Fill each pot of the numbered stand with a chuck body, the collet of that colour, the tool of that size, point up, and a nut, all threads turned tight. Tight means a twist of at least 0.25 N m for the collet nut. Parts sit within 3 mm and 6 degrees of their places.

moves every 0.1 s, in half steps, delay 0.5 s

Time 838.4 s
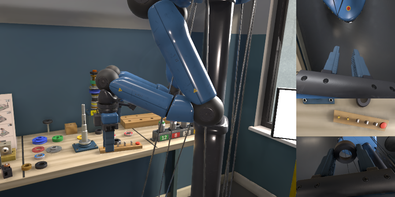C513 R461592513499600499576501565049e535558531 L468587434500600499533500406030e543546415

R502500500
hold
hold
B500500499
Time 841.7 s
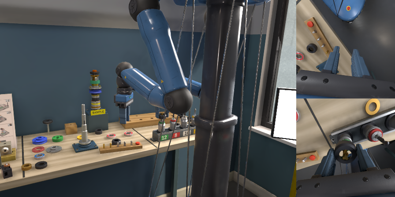C513 R521603567500600500595500532049e595557539 L475587502499600500473499404030e526546443

R500504500500544500500
R500504500500590500500
R502504500500606500500
R502504500502606500500
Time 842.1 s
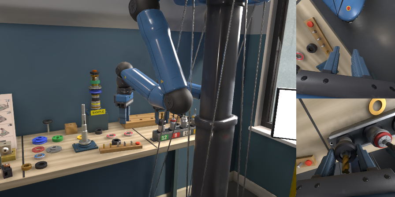C513 R521610567500600500595500532049e596557539 L475587502499600500473500404030e526545443

R502504501502606500500
R502504501500608500500
R502504500500608500500
R504504499500608500500
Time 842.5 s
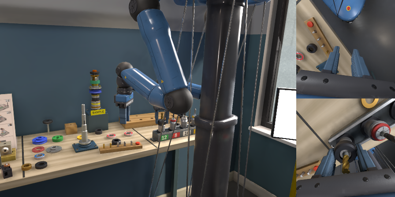C513 R521610567500600500600500500049e596557539 L475587502499600500473500404030e526545443

R504504499500608500500
R504504499500606498500
R504504499500606498500
R504504499500608500500
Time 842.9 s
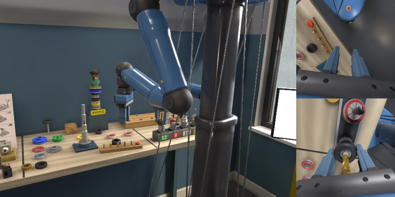C513 R521610567500600500569500428049e596557539 L475587502499600500473500404030e526546443

R503504497500608500500
R503504497500608498500
R503504497500606498500
R503504497500606498500
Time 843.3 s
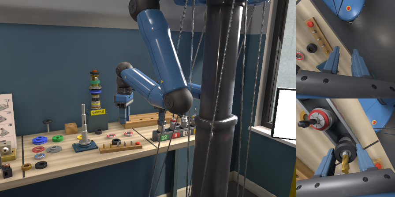C513 R521610567500600500496500400049e596557539 L475587502499600500473500404030e526546443

R503504497500606498500
R503504495500608498500
R503504495500608498500
R501504496500606498500
